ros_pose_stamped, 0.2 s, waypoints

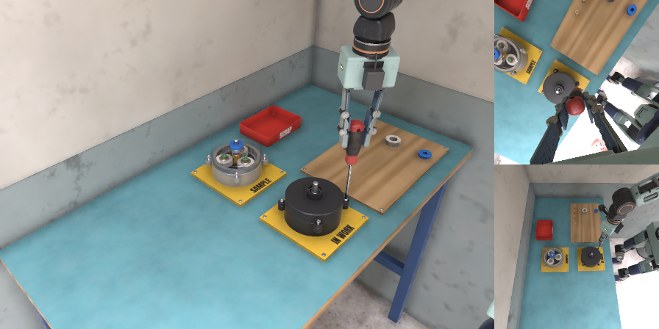R 446 36 1094, 1 0 -100, -68 -73 -1, 32. Base. Camera 83 720 1583, 56 -57 -60, -72 -70 -1
pose: {position: {x: 0.4461, y: 0.0359, z: 1.0941}, orientation: {x: -0.930, y: 0.366, z: -0.002, w: 0.002}}
gripper: {position: 0.0318}
base: {forward: 0.0000, left: 0.0000, turn_left: 0.000}

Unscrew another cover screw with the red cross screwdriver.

pose: {position: {x: 0.4463, y: 0.0363, z: 1.0920}, orientation: {x: -0.992, y: 0.124, z: -0.001, w: 0.003}}
gripper: {position: 0.0002}
base: {forward: -0.0001, left: -0.0004, turn_left: 0.000}
